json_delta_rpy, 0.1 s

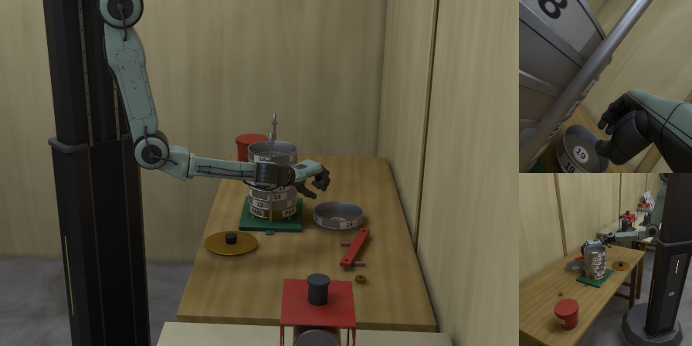R 272 563 131, 2 57 -82, 4 82 57, 20, tips 19 37 148, 31 75 150, 8 76 149, -13 48 80. Base. Camera 1756 -973 985, -71 61 -35, 66 76 0

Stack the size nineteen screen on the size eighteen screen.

{"arm": {"position": {"x": 2.4, "y": 2.8, "z": -15.5}, "rotation": {"roll": 0.2, "pitch": 0.3, "yaw": -0.8}}}
